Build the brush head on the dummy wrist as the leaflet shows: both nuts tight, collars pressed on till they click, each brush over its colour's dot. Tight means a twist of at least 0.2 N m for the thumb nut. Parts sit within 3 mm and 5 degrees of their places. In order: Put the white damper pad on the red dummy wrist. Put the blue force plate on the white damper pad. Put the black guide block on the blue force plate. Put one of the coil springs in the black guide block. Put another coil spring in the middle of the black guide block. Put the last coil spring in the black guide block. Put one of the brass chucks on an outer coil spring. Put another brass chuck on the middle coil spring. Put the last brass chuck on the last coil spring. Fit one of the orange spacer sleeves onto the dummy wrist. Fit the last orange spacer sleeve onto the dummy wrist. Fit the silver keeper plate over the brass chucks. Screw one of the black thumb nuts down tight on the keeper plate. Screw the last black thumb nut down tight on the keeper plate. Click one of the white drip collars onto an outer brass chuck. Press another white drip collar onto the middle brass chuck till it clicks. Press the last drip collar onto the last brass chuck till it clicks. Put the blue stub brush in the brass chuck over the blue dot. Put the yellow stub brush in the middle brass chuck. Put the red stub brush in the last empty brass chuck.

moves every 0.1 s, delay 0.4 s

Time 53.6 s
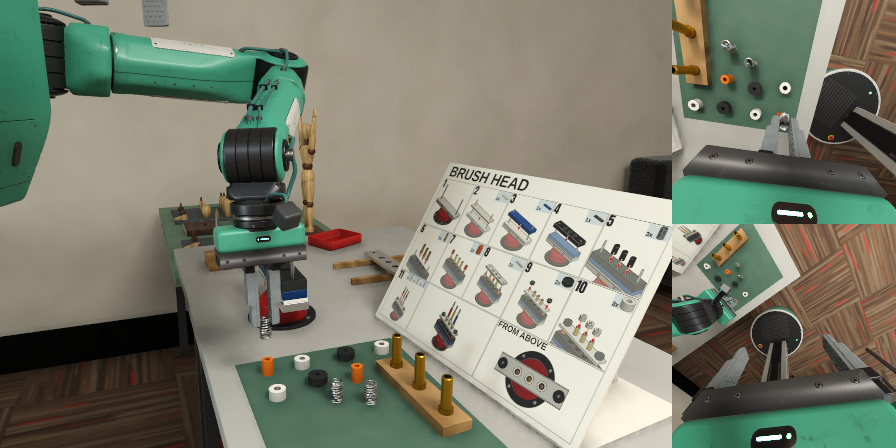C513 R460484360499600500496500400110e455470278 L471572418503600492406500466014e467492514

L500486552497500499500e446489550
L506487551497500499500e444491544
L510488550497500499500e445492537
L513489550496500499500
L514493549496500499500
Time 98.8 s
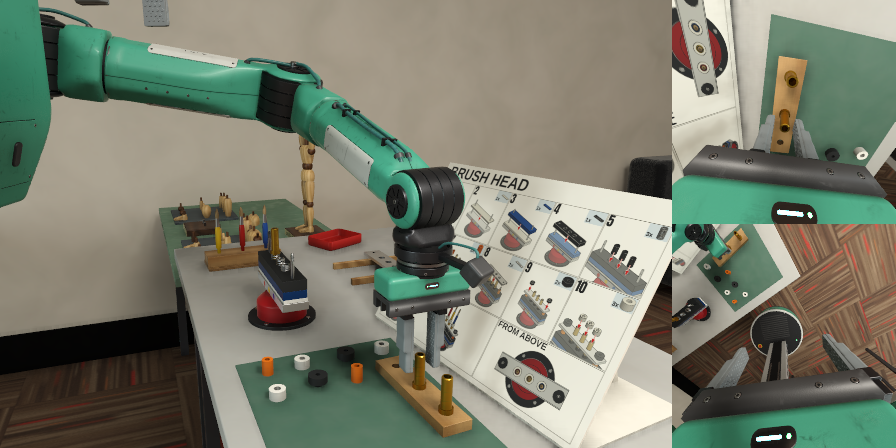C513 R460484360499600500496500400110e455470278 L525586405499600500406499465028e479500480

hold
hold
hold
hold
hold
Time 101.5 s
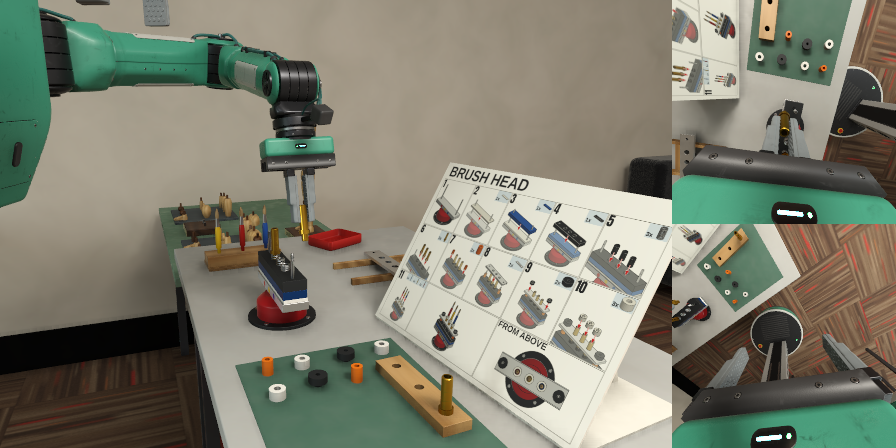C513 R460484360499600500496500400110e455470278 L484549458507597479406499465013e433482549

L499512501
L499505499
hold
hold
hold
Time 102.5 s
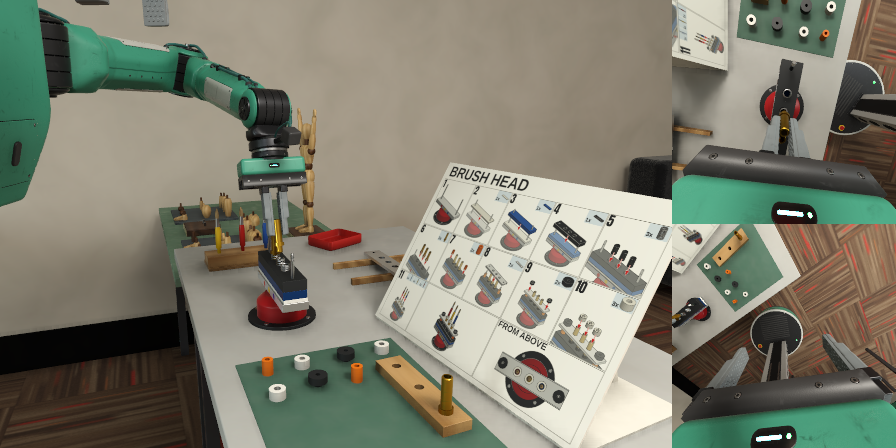C513 R460484360499600500496500400110e455470278 L473559472509596474406499465013e414486558

hold
hold
L499499499
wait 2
L499501499
L499504499
L499505499
L499503500
L498501501
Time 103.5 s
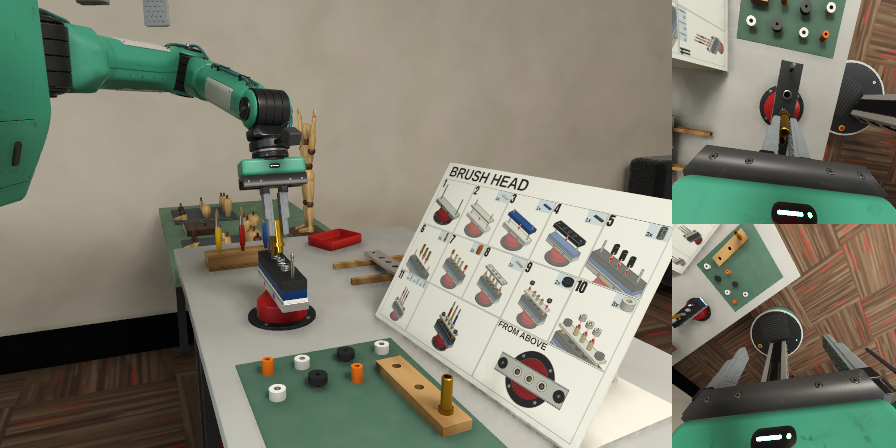C513 R460484360499600500496500400110e455470278 L473559471509596474406499465013e414486558

L498500501
L498500501
L499501501
L499501499504501501500
L500500497509501503500
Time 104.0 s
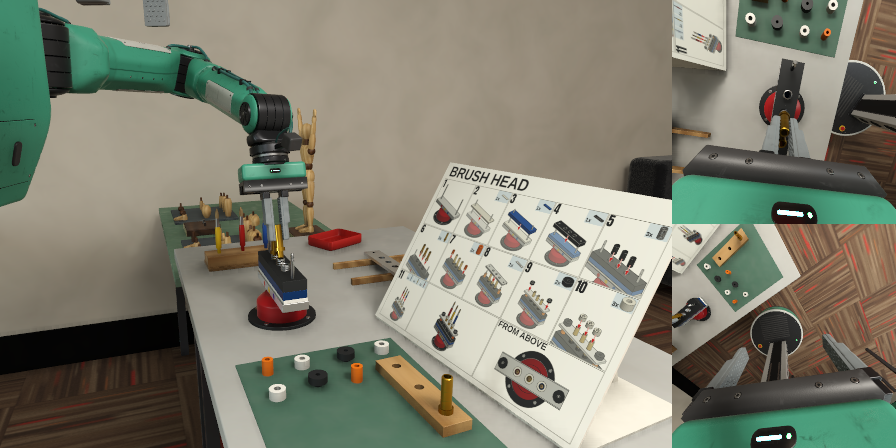C513 R460484360499600500496500400110e455470278 L473561471509596474406499465013e414486558

L501500495512500504500
L501500495512500504500
L500499497508500502500
hold
L498499499
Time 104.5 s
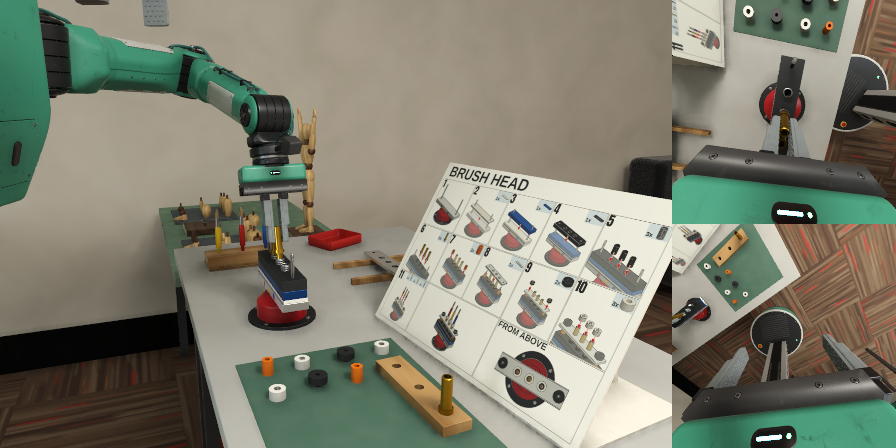C513 R459484360499600500496500400110e455470278 L473562471505598482406499466013e422486555

L498499500500500500500
hold
L500501498502500501500
L500503497505500502500
L499504497506500502500
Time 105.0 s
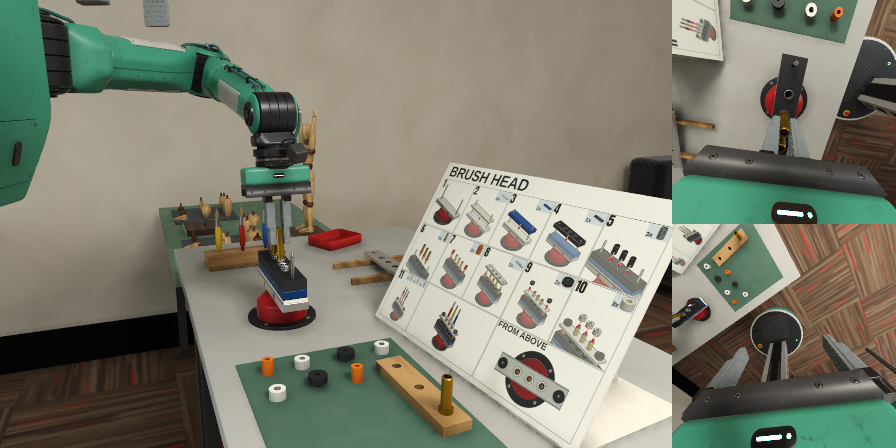C513 R460484360499600500496500400110e455470278 L473562470503600491406499465013e426486553

L499503498505500502500
L499501499503500501500
L499500499
hold
hold
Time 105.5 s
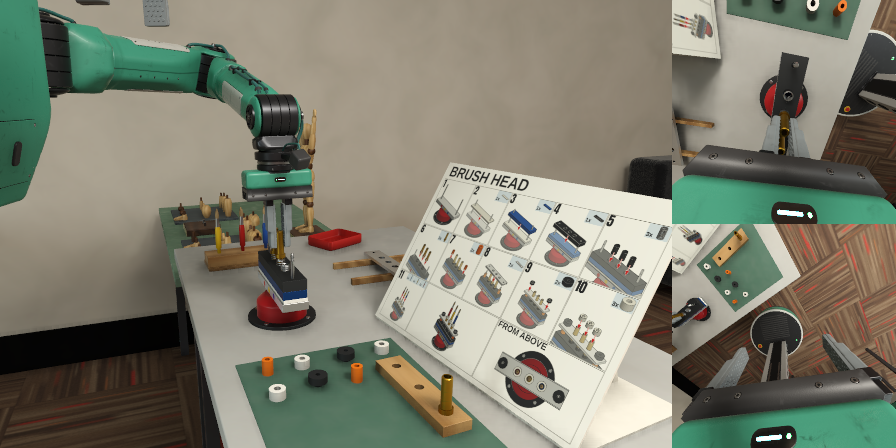C513 R460484360499600500496500400110e455470278 L474564470500600498406499465013e432486550

L499500499500500500515
hold
hold
hold
hold
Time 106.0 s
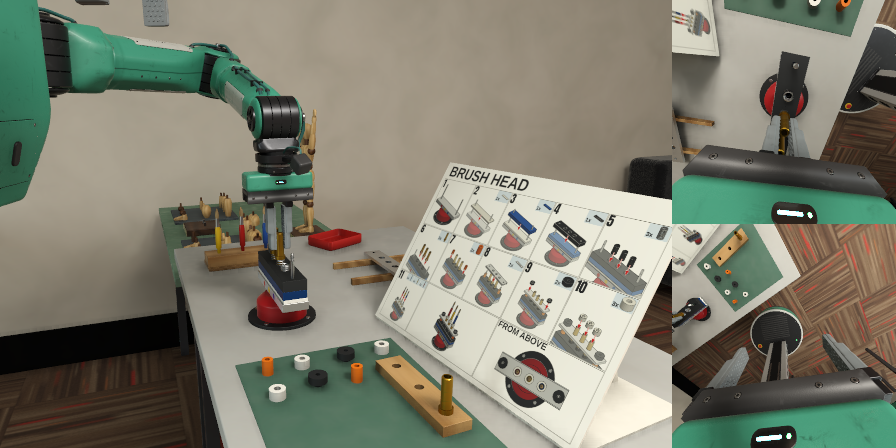C513 R460484360499600500496500400110e455470278 L474564470499600500406499465014e433486550

hold
L499487499e501492500
L501475497
L508467487
L515467475
L523477464
L527490458
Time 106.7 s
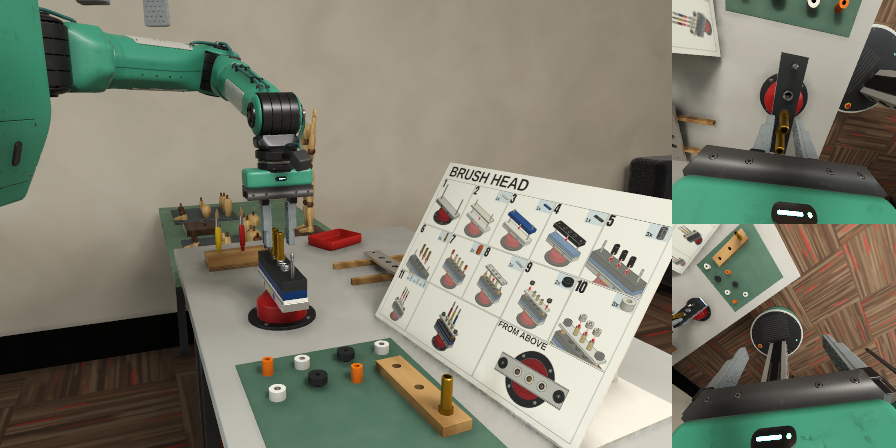C513 R460484360499600500496500400110e455470278 L474559469499600499406499465028e433484550

L529500455e544498460
L529506456e540500459
L528510457e536504458
L528513457
L529513457
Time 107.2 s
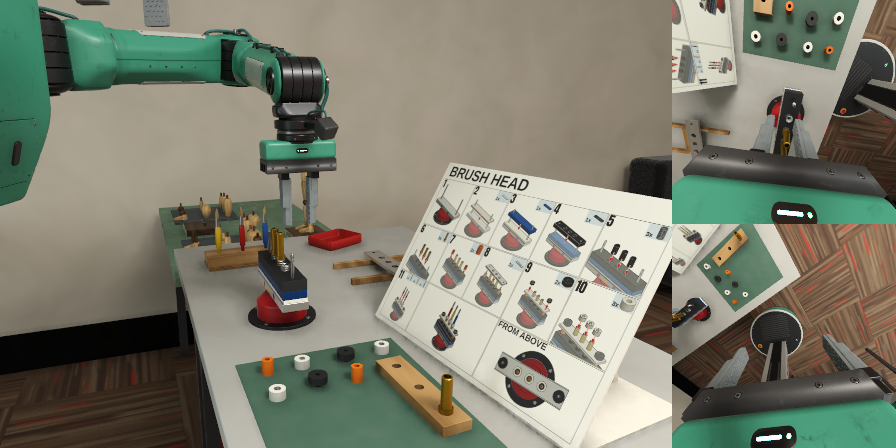C513 R460484360499600500496500400110e455470278 L485550453499600500406499465028e447481540

L529513457
L528513457
L528513458e521510453
L528514459e518508452
L528514458
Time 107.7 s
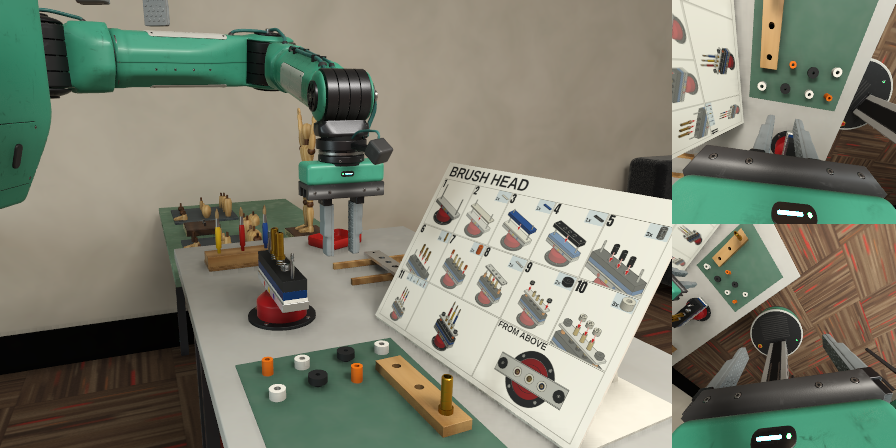C513 R460484360499600500496500400110e455470278 L504557428498600500406499465028e469484512

L528516458
L528517460
L527519461
L524521465
L516521477
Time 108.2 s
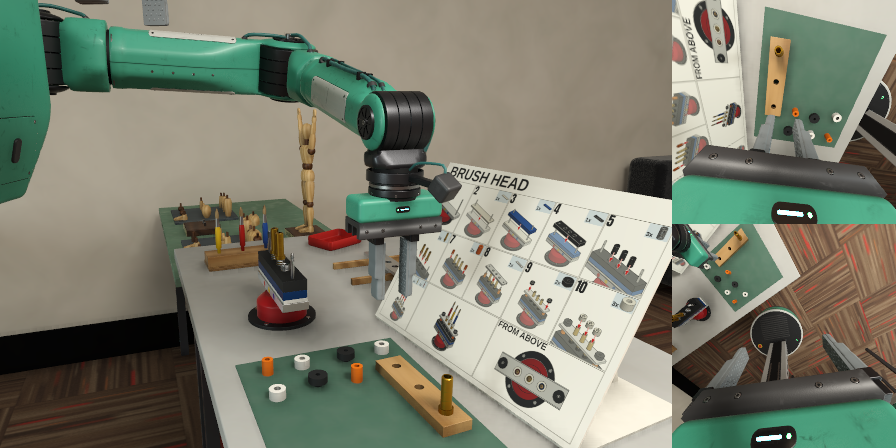C513 R460484360499600500496500400110e455469277 L518564408499600500406499465028e477488492

L509518489
L504511497
L501504500
hold
L499500501
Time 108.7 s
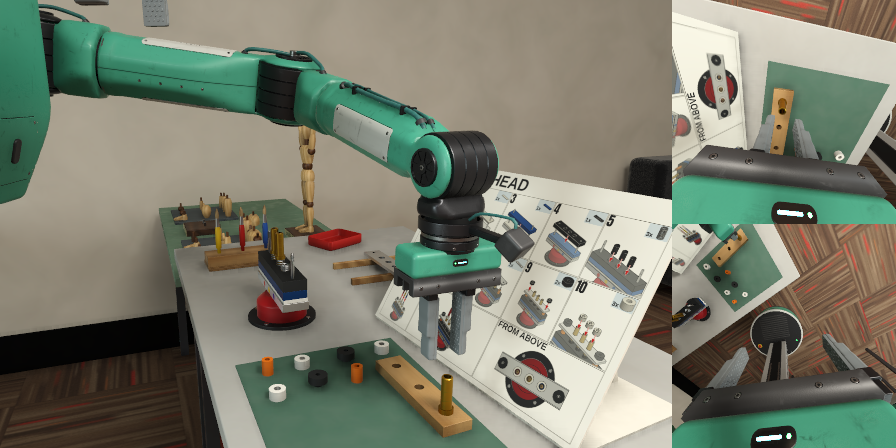C513 R460484359499600500496500400110e455469277 L530576390499600500406499465028e480498466

hold
hold
hold
hold
hold
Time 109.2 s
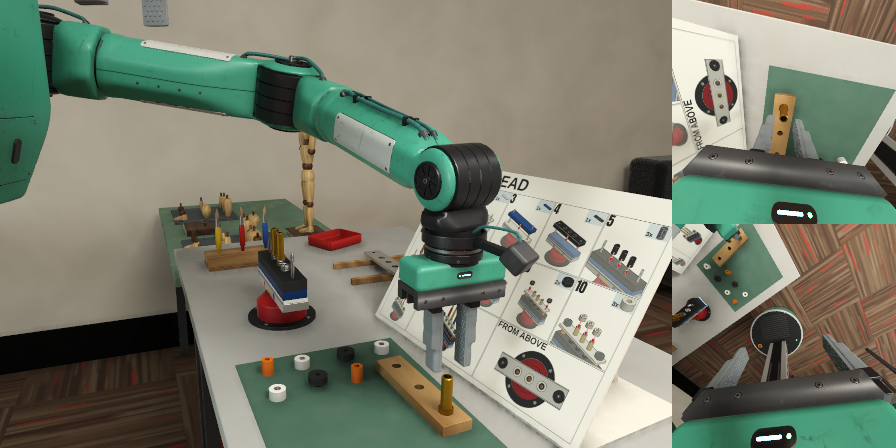C513 R460484360499600500496500400110e455469277 L531577390500600500406500465028e480499465

L499499503
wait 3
L498507501
L498515501e499507495
L499519501
L500516501
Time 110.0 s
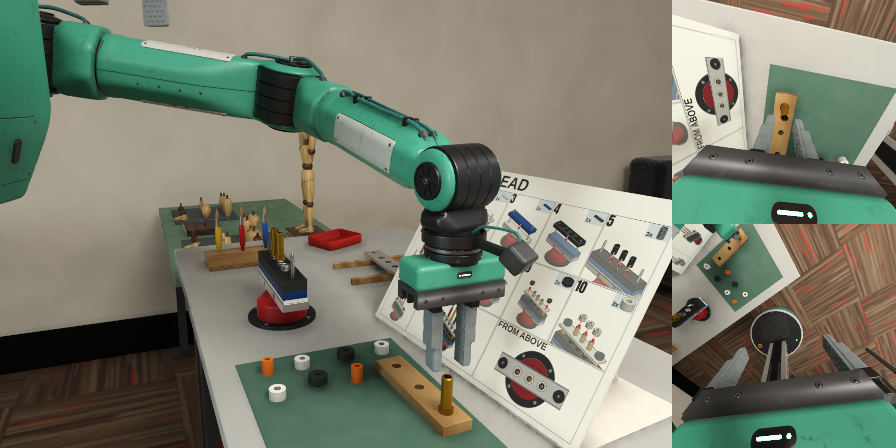C513 R460484360499600500496500400110e455469277 L531577391500600500406500465028e480499465

L499513502
L499510501
L499505501
hold
hold
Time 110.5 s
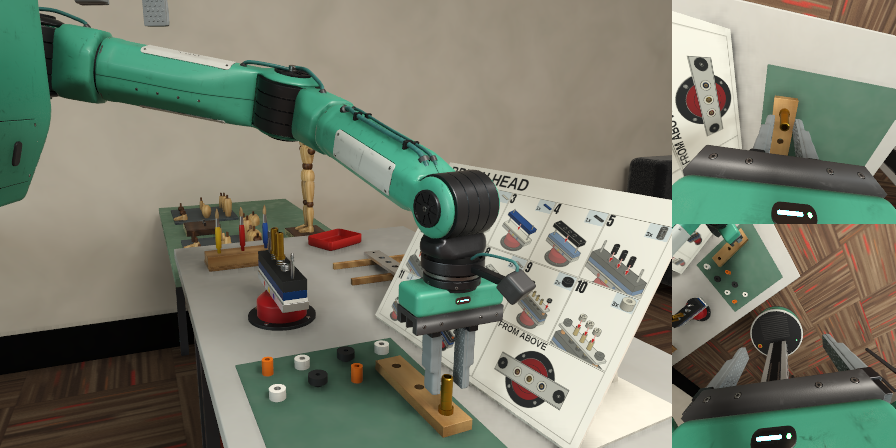C513 R460484360499600500496500400110e455470278 L531586391499600500406499466028e480503464

L499498501500500500472
hold
hold
hold
hold
L499499501
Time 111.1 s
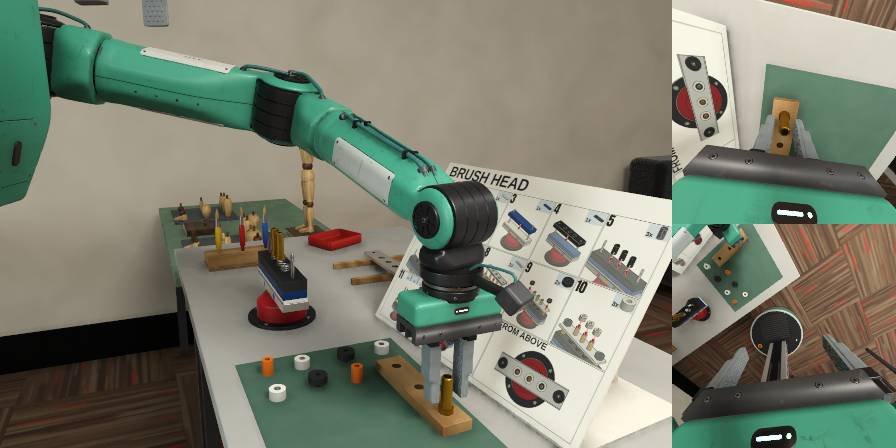C513 R460484360499600500496500400110e455470278 L531587391499600500406499466024e479504463

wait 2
L499488501
L498475502499500499500
L495462506498500499500e503480518
L490456513497500499500e503475528
L483456523496500499500e500477541
L477463532496500499500e496480550
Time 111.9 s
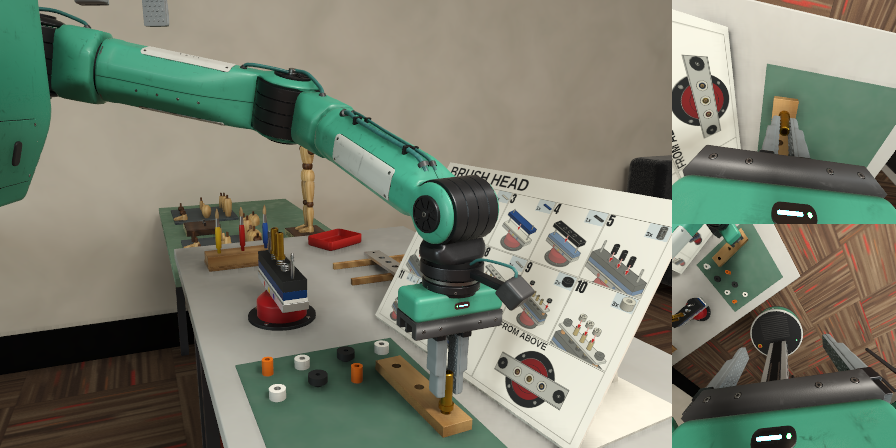C513 R460484360499600500496500400110e455470278 L531583391500600500406500465013e480502465

L473469539496500499500e491483556
L470477541496500500500e487489555
L469481543496500500500e483492555
L469485543497500500500e480494552
L468486544497500499500e476493553
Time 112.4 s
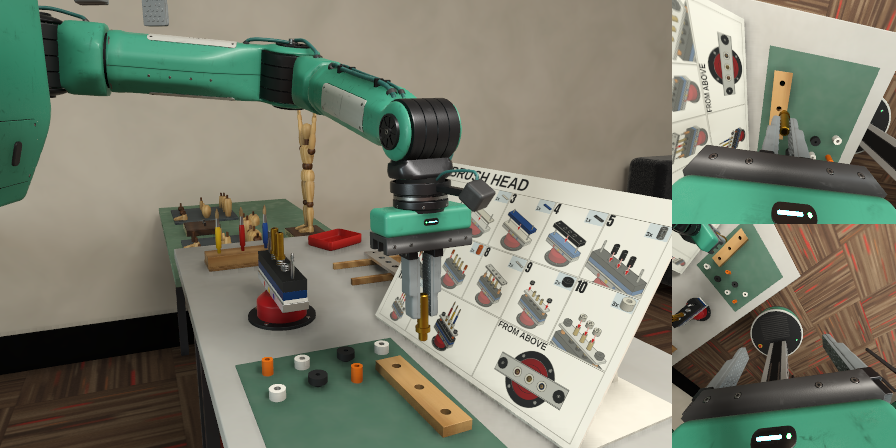C513 R460484360499600500496500400110e455470278 L523564401503600494406501465013e479491483

L467487545496500499500
L467488544496500500500
L468487544496500500500
L467490545497500499500
L467491544497501499500e457497545
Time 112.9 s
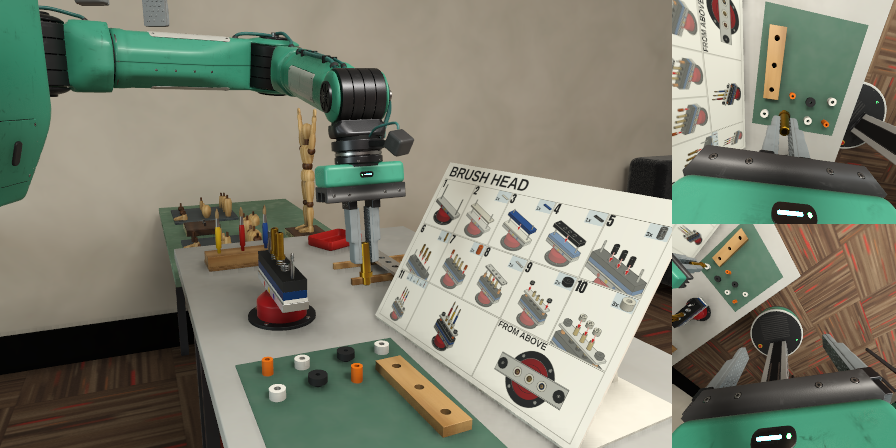C513 R460485360499600500496500400110e455470277 L506555424505599487406500465013e469485512

L467494544496501499500e453496542
L468498544496500499500
L469508542497500500500
L473517536497500500500
L483521522498500499500
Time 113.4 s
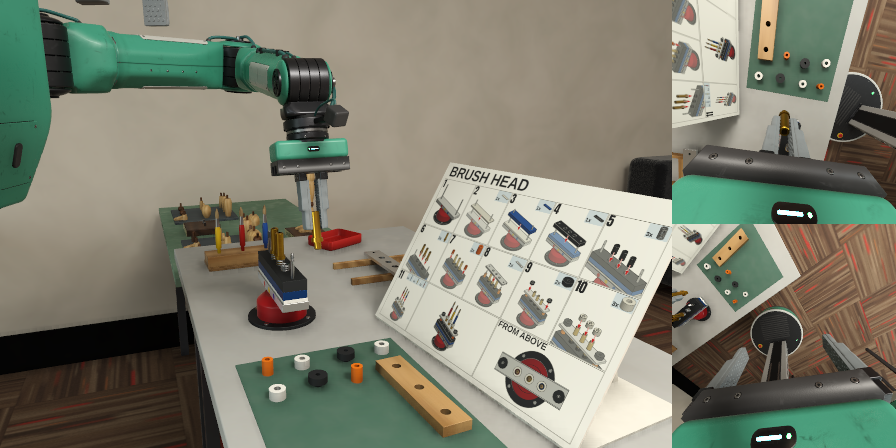C513 R460484360499600500496500400110e455470278 L489549447507598480406500466013e448484539

L493521509499500499500
L498514501
hold
L499500499500500500500
hold
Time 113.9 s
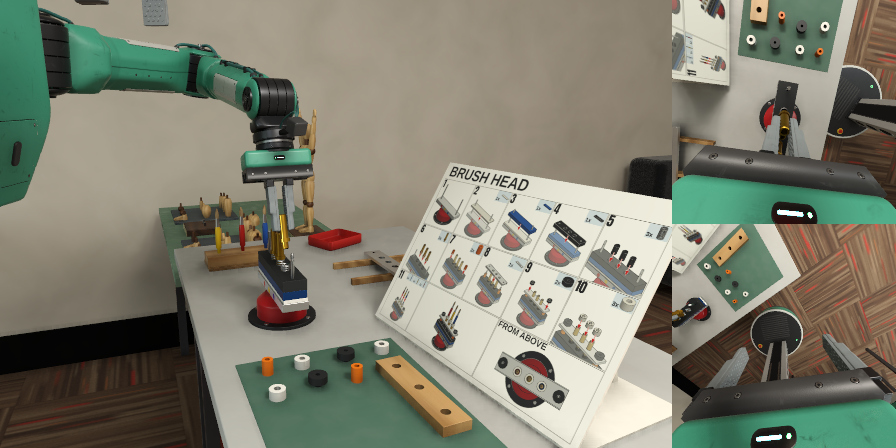C513 R459484360499600500496500400110e455470278 L476556464509596474406499466013e423486555

hold
hold
hold
hold
hold
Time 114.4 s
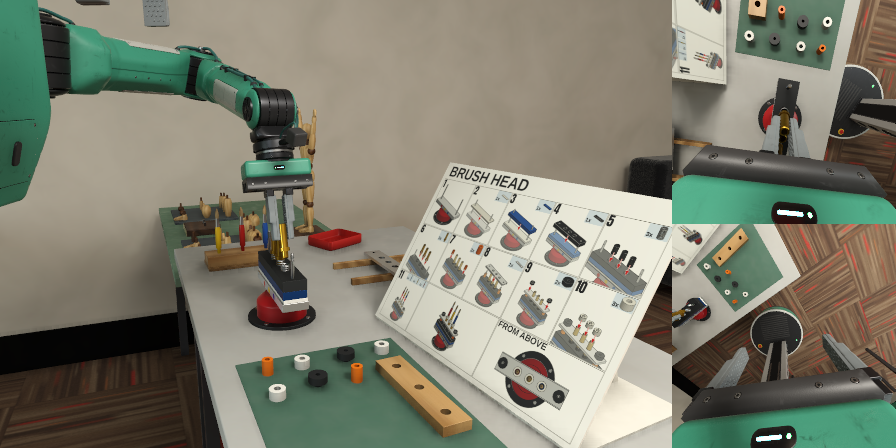C513 R460484360499600500496500400110e455470278 L476559464509596474406499466013e422488555

L499499498
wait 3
L499501499
L499504498
L499504499
L499503499
L498501500
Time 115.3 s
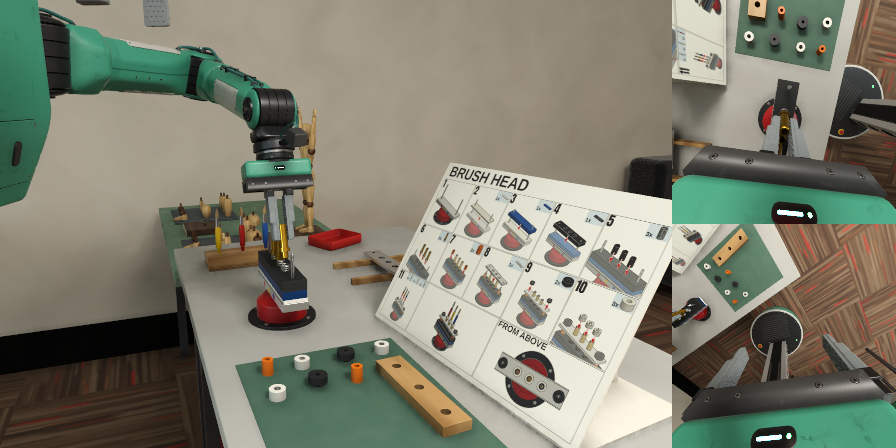C513 R460484360499600500496500400110e455470278 L476559464509596474406499466013e423488555

L498500501
L498500502
hold
L500500499504500501500
L500501497509500503500
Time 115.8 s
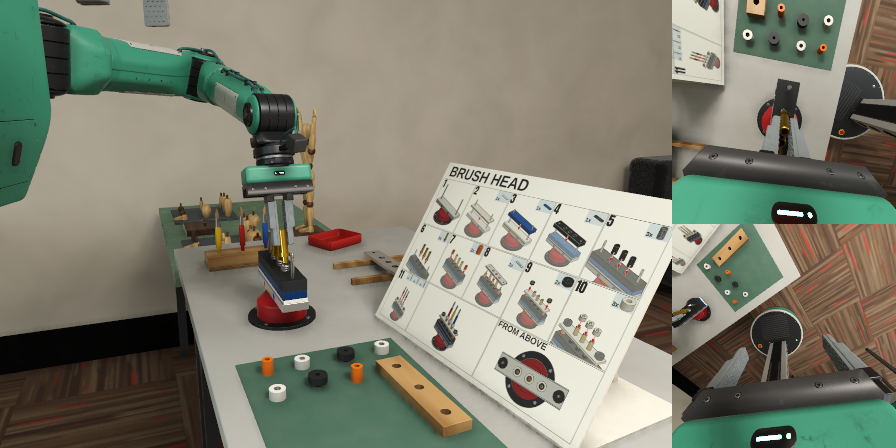C513 R460484360499600500496500400110e455470278 L476561464509596474406499466013e423488555

L501501495512500504500
L501500495512500504500
L500499497508500503500
hold
hold
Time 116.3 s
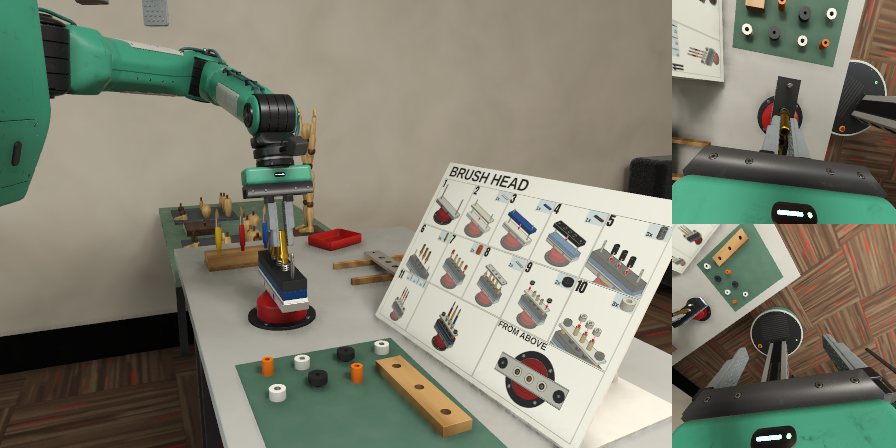C513 R459484360499600500496500400110e455470278 L476562464507598479406499466013e426488553

L498499500
hold
hold
L499501498503500501500
L499503498505500501500e514498490
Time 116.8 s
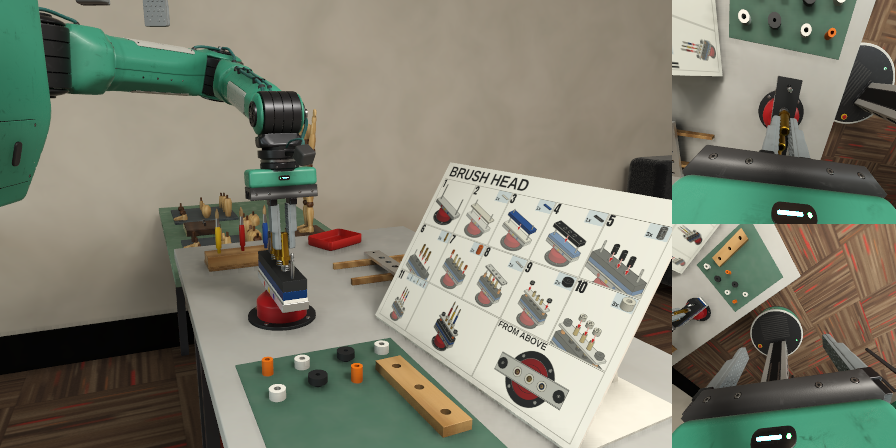C513 R459484360499600500496500400110e455470278 L476562463502600491406499466013e434488549

L500504498506500502500
L500503497505500502500
hold
hold
hold
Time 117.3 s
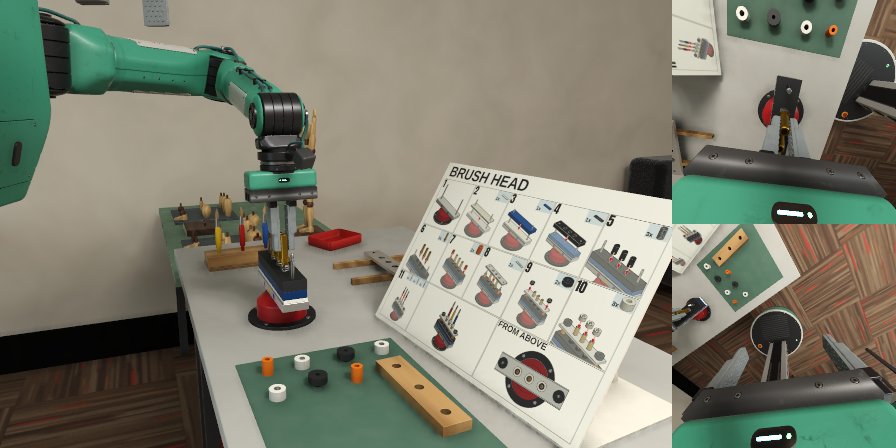C513 R460484360499600500496500400110e455470278 L476563462501600496406499466013e438488546

L499500499500499500515
hold
L499500499500500500500
L499499500
hold
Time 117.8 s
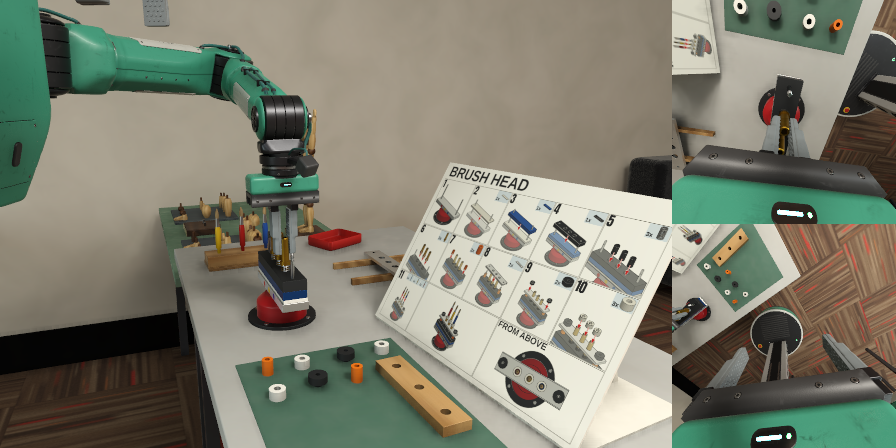C513 R460484360499600500496500400110e455470278 L476564462499600499406499466013e440488545

hold
hold
L499488499
L498477497
L497471486
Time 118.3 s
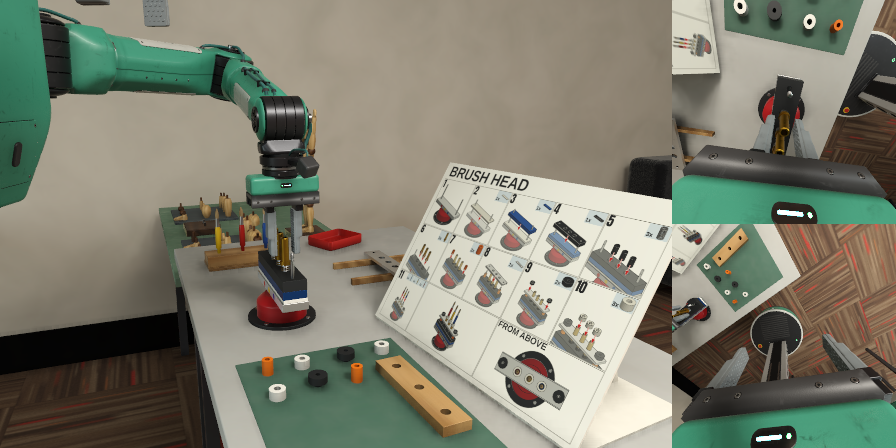C513 R460484360499600500496500400110e455470278 L477564462499600499406499465028e440488545

L497473473
L497490461e532494473
L496510455
L495523455
L495528458
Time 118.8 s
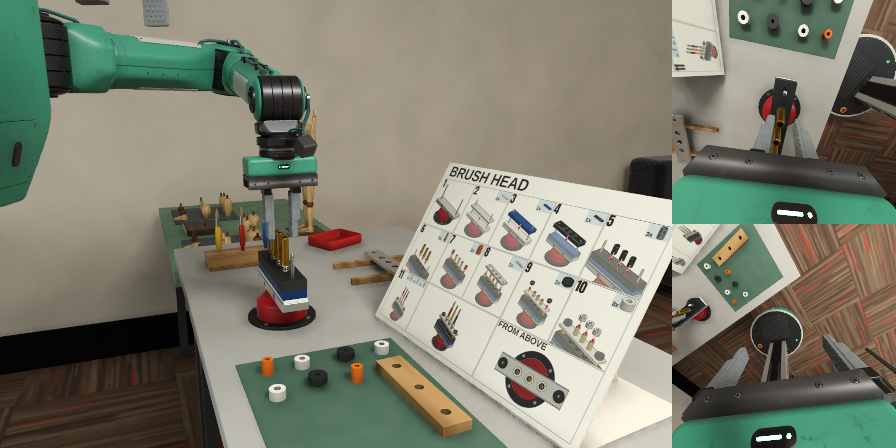C513 R459484360499600500496500400110e455470278 L476554456499600499406499465028e444484542

L495531460
L496532461
L496533463
L497533468e516521467
L497528480
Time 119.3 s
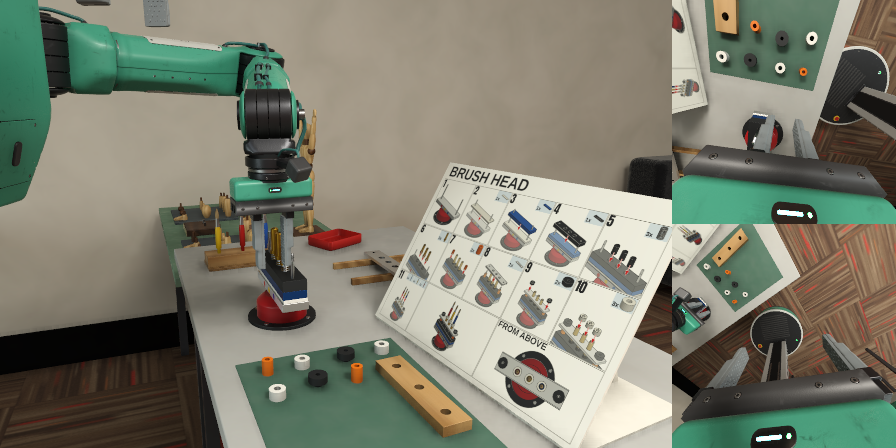C513 R460484360499600500496500400110e455470278 L475563436499600500406499465028e459488527

L498520490
L499511497
L499504500
hold
L499500500
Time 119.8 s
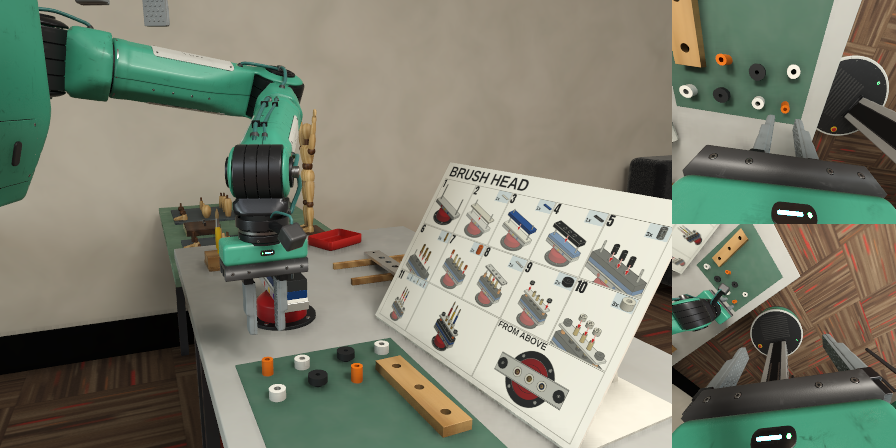C513 R460484360499600500496500400110e455470278 L474580420499600500406499465028e469500510

hold
hold
hold
hold
hold
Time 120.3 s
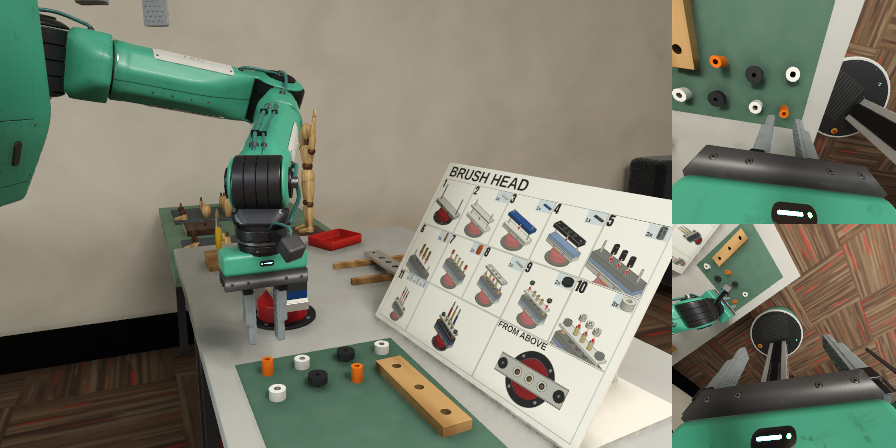C513 R460484360499600500496500400110e455470278 L474583419499600500406499465028e469502508

L499499501
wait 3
L499508500500501500500
L499517500
L499521500
L499520500
L499516500
L499512501
L500505501
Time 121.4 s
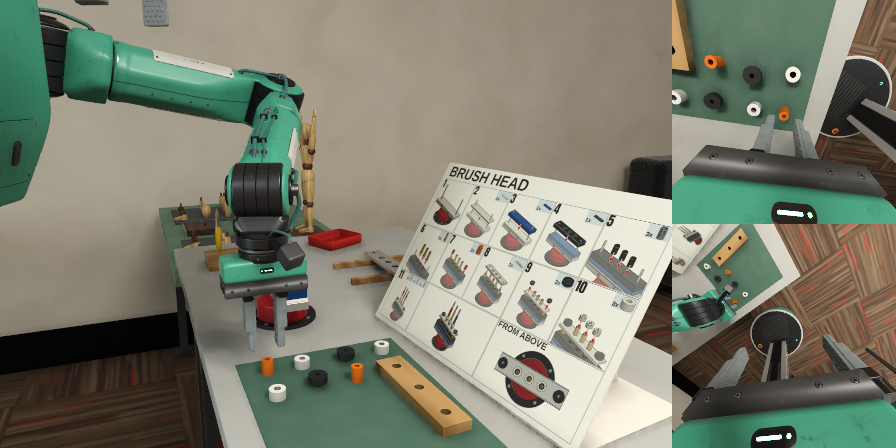C513 R460484360499600500496500400110e455470278 L474586419499600500406499466028e469504508

hold
L499499500
L499499500500500500472
hold
hold
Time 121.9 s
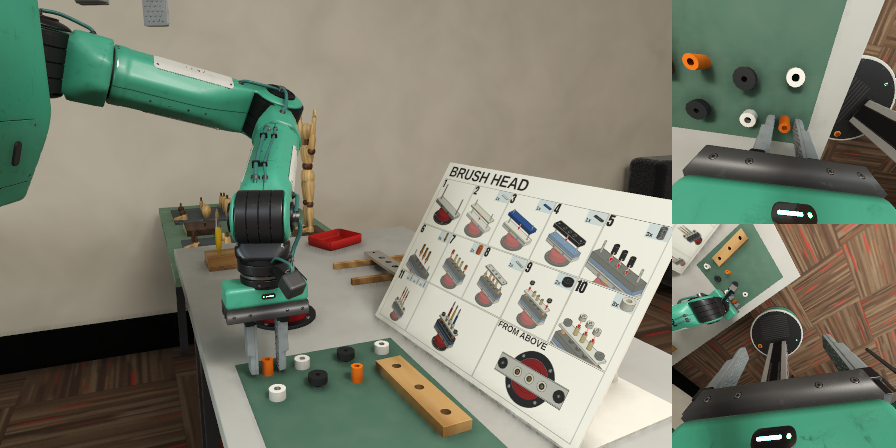C513 R460484360499600500496500400110e455470278 L474594420499600500406499466028e468508507

hold
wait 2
L499488501499500499500e501492502
L499475501e501486506
L499462504498500499500e499479512
L497455509497500499500e496474518
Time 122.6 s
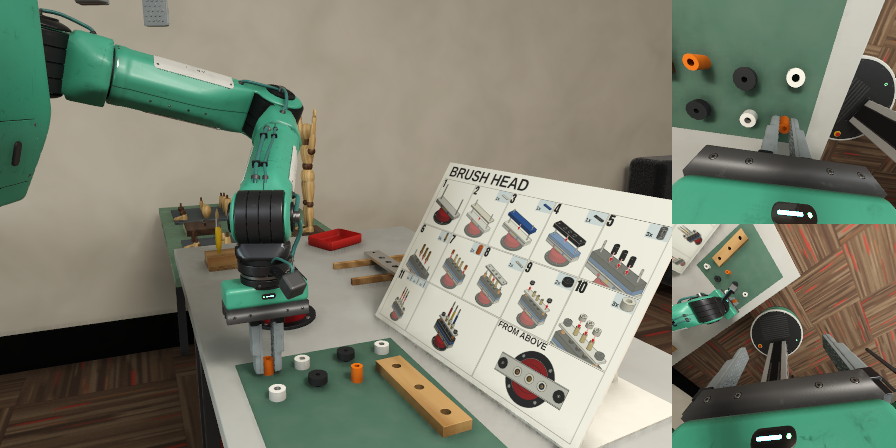C513 R460484360499600500496500400110e455470278 L474594419499600500406499466015e468508507

L497453516497500499500e491473526
L497455523497500500500
L497460531497500500500
L496464538497500499500
L495471543497500499500
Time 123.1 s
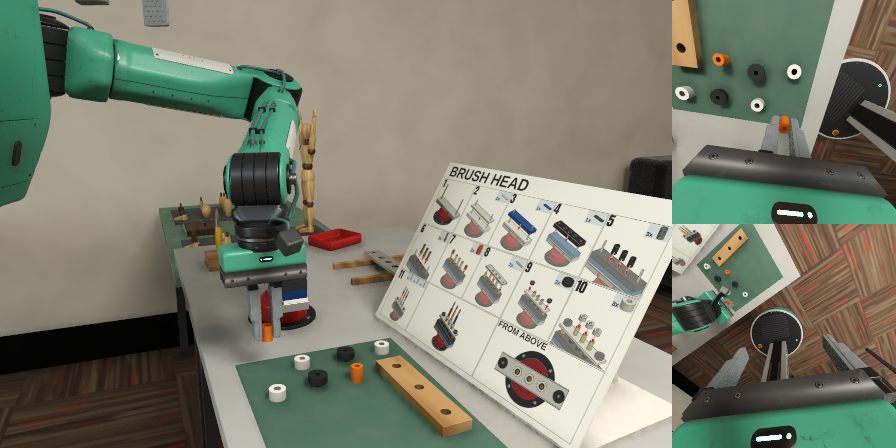C513 R460484360499600500496500400110e455470278 L473577422501600496406500466015e466497515

L495477546497500499500
L495482548497500499500
L495486550497499499500e448490541
L495488550497500499500
L495490550497500499500
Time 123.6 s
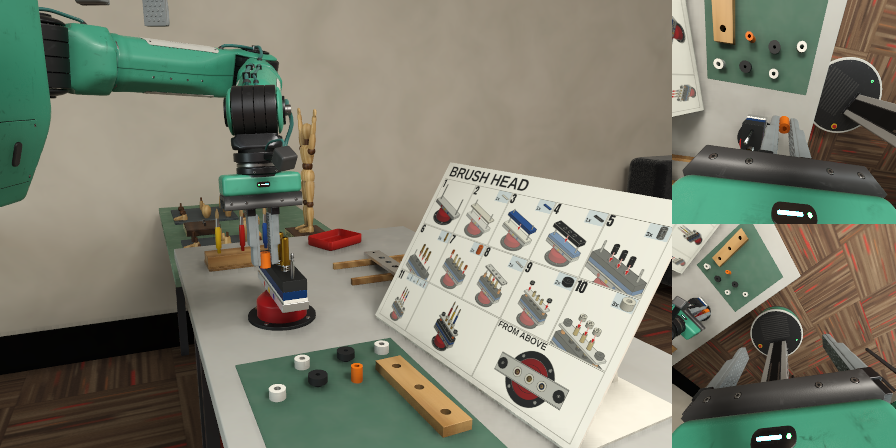C513 R460484360499600500496500400110e455470278 L472559438502600491406499466015e453489533

L495492551497500499500
L495495551497500499500
L495502548497500499500
L495508544498500499500
L496514529499500499500
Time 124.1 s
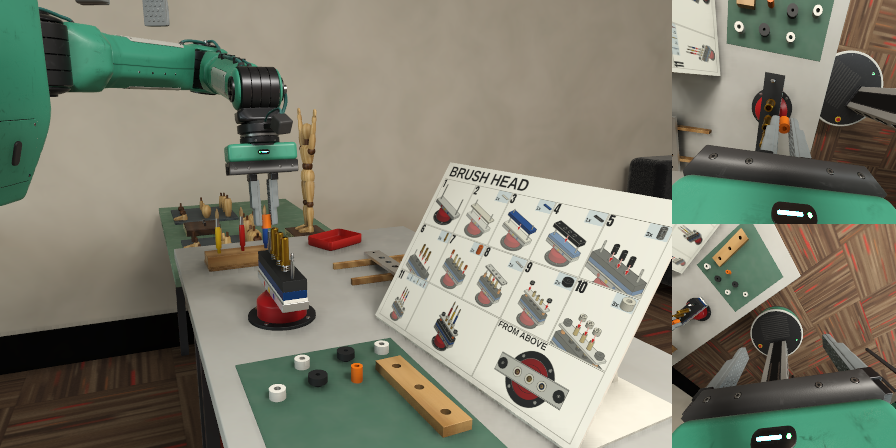C513 R460484360499600500496500400110e455470278 L469552465505599484406499466015e423485555

L498516513
L500512503500500500500
L500504499
L499500499
hold
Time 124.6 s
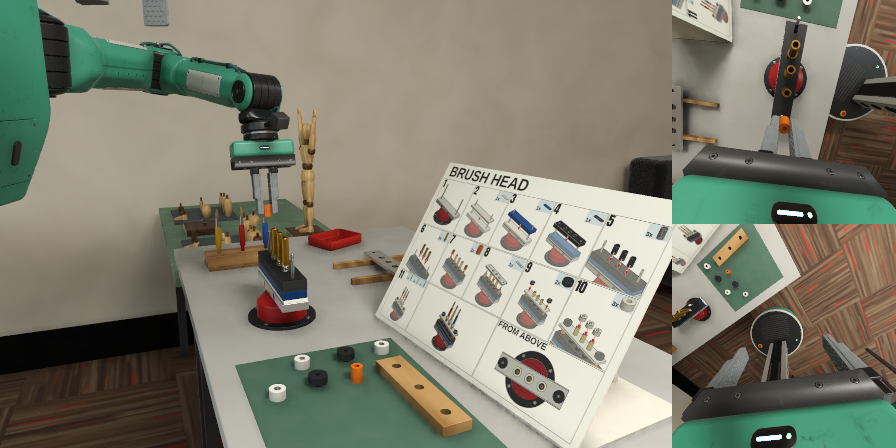C513 R459484360499600500496500400110e455470278 L467554488507597479406499466015e397485563

hold
hold
hold
hold
hold
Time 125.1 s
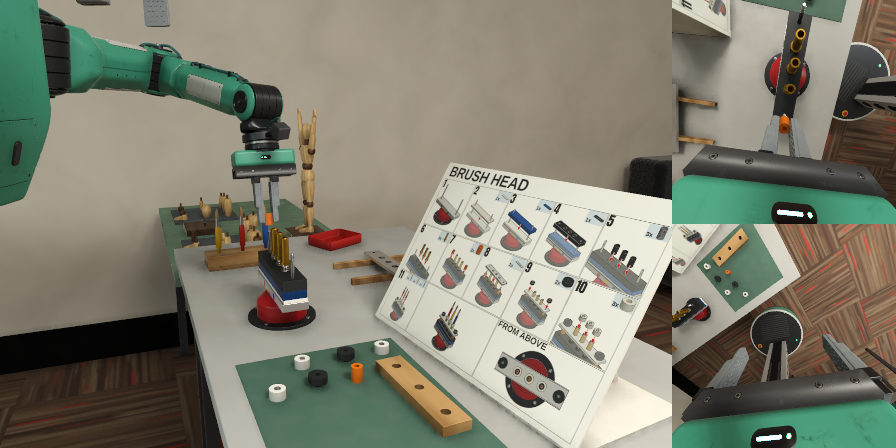C513 R460484360499600500496500400110e455470278 L467557489507597478406499466015e396485563

L499499498
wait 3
L498502499
L499505499
L499505499
L499504499
L499502498
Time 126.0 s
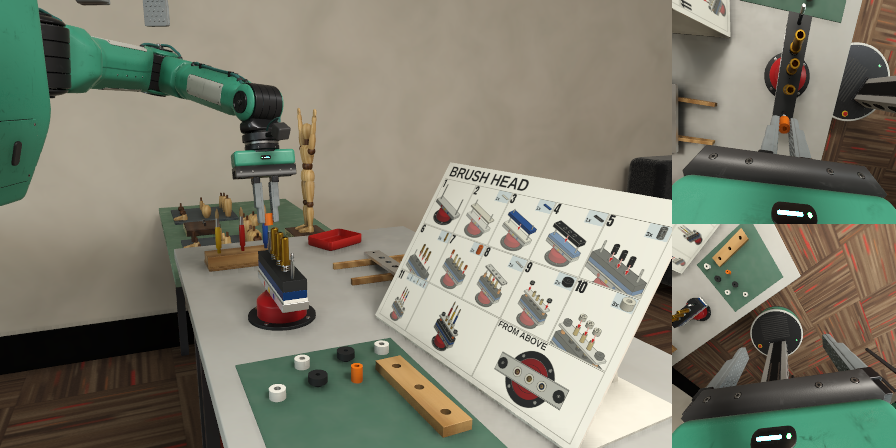C513 R460484360499600500496500400110e455470278 L467557489507597479406499466015e397485563

L500500497
L500500497
L500500497
L499500497503499501500
L499501497507499502500
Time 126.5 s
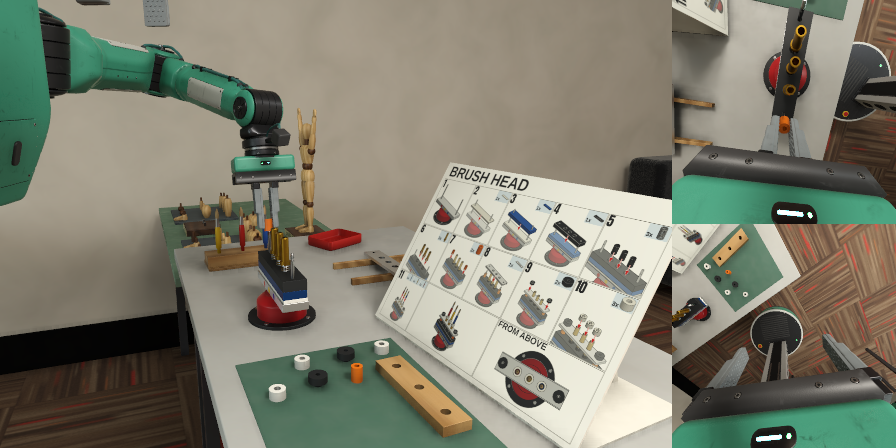C513 R460484360499600500496500400110e455470278 L467560488507597479406499466015e398486563

L500501498510500503500
L500501498510500503500
L499500498506500502500
hold
hold
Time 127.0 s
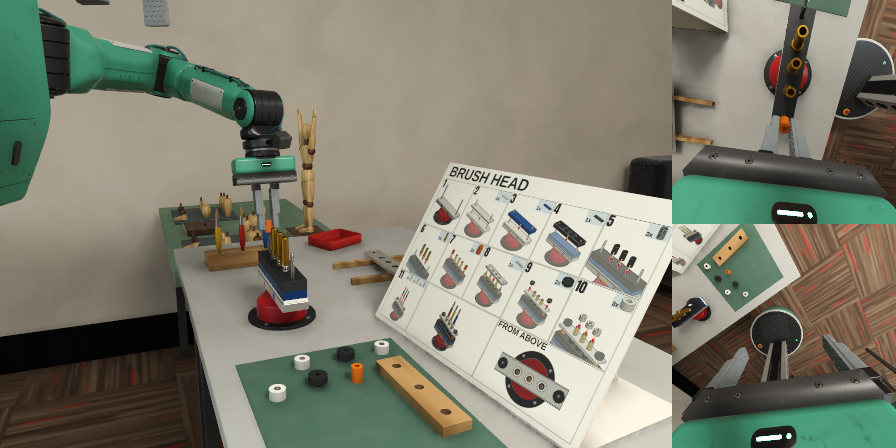C513 R460484360499600500496500400110e455470278 L467561488505599486406499465015e404486561

L499501499503500501500e511497497
L499504499507500502500
L500512499506500502500
L499520499
L499521499
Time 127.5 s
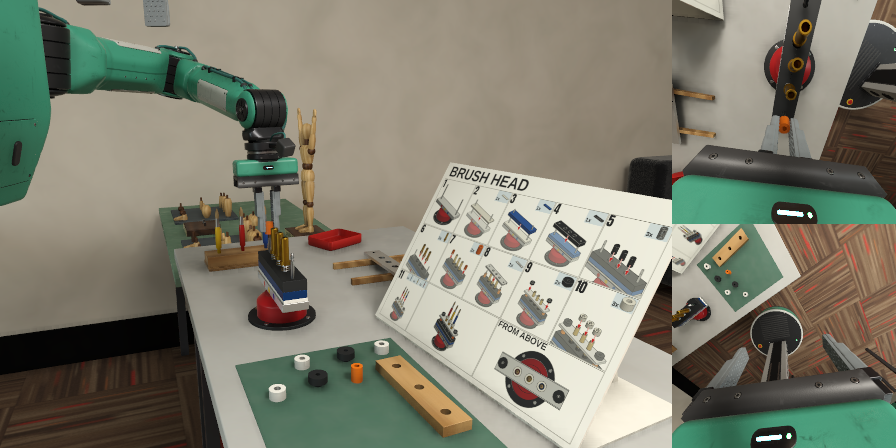C513 R459484360499600500496500400110e455470278 L467561488502600493406499465015e408486560

L499514499
L499506499
hold
hold
hold
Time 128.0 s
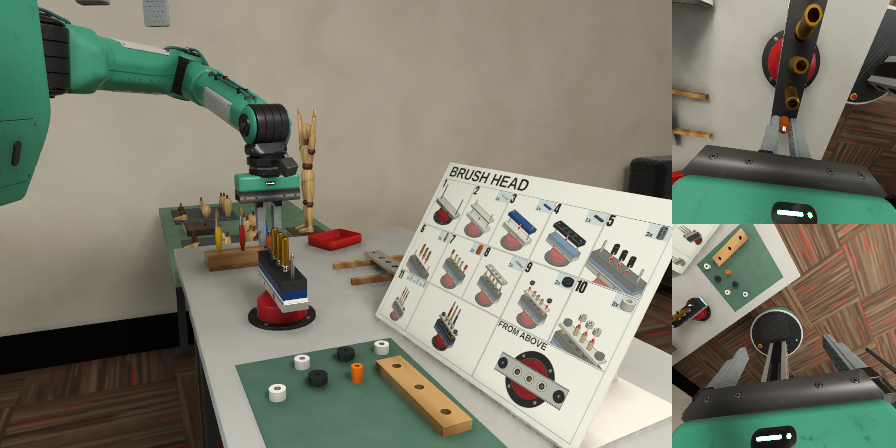C513 R460484360499600500496500400110e455470278 L467569488499600500406499465015e413488559

L499500499500500500515
hold
hold
hold
hold
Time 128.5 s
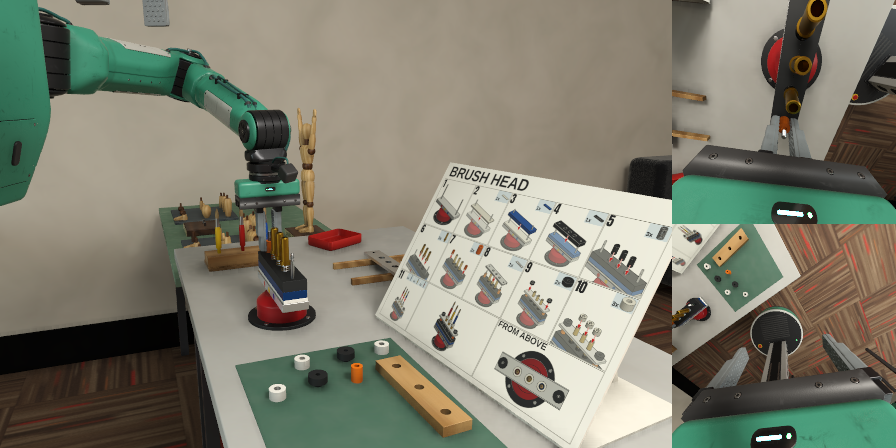C513 R460484360499600500496500400110e455470278 L467570488499600500406499465015e413488559

hold
L499487499
L500474498
L502463492
L506458484
L513463472
L518473461e545492481
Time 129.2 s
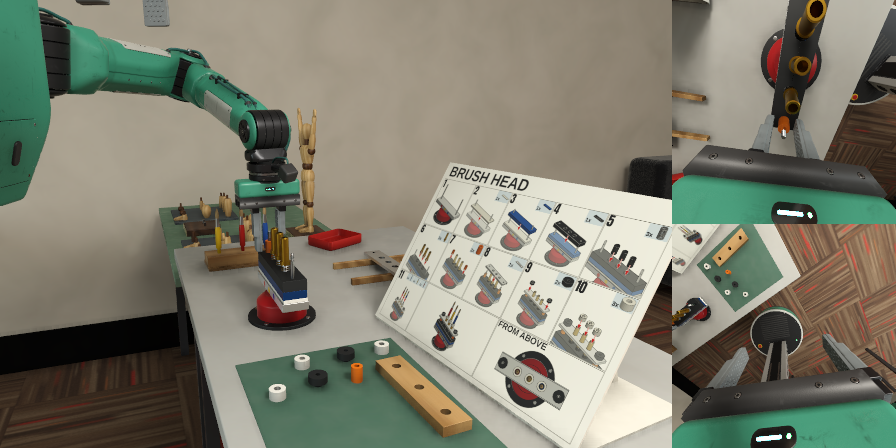C513 R460484360499600500496500400110e455470278 L467567488499600500406499465030e413487559

L521486455e552494475
L522495453e552497469
L521503453e550500466
L521507453e547501465
L521510453
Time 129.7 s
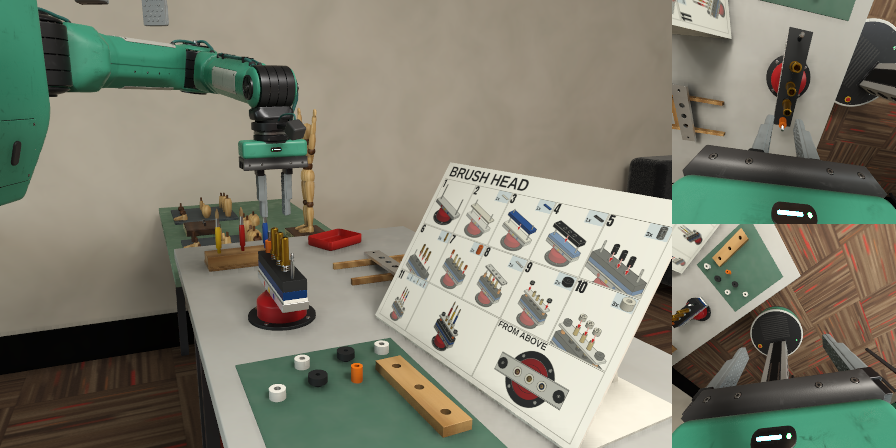C513 R460484360499600500496499400110e455470278 L474550475499600500406499465030e429483552

L522511454
L522512455
L521513455499501499500
L520515455
L520519457e526511458
